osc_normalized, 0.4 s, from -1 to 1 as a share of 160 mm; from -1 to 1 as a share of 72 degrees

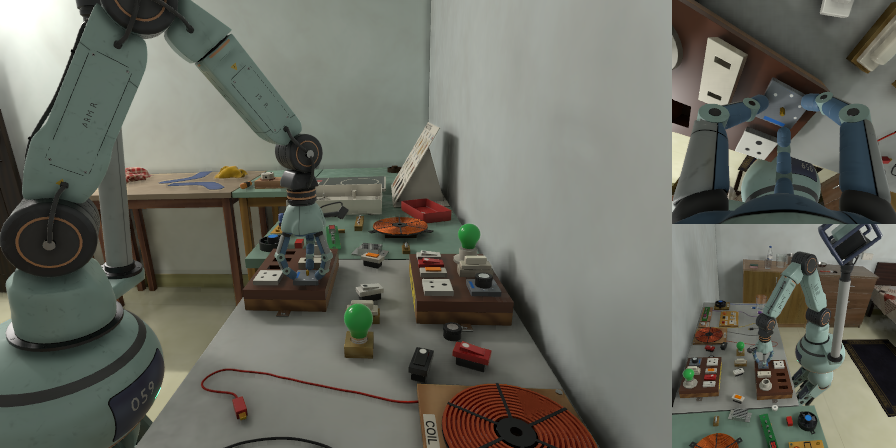R 325 231 76, 0 0 -100, 0 -100 0, 45, tips 0 -29 147, 27 16 146, -27 16 146. Base. Camera 498 -531 416, -13 95 -29, 99 12 -5

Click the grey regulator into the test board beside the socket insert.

[0.002, -0.002, -0.080, 0.000, 0.000, 0.000, 0.75, 0.000, 0.071, -0.025, -0.079, -0.042, -0.029, 0.076, -0.042, -0.029, 0.000, 0.000, 0.000]
